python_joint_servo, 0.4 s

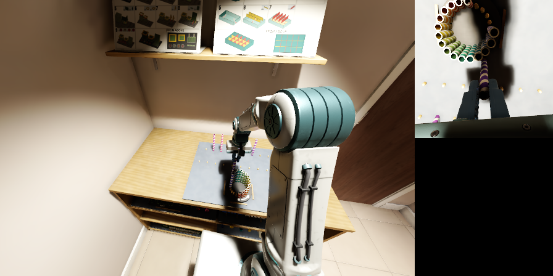R joints -20 21 -6 113 3 46 1, 494 114 985, 0 -1 -100, -19 98 -1, 12. Torso joints 531. Base. Camera 6 167 1550, 73 15 -66, 20 -98 0
arm.servo_j([-0.351, 0.361, -0.109, 1.975, 0.044, 0.804, 0.023])
arm.gripper.move(0.012)
torso.move(0.531)
base.move(0.000, 0.000, 0.000)

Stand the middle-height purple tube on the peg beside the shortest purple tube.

arm.servo_j([-0.458, 0.235, -0.081, 2.181, 0.023, 0.727, 0.166])
arm.gripper.move(0.010)
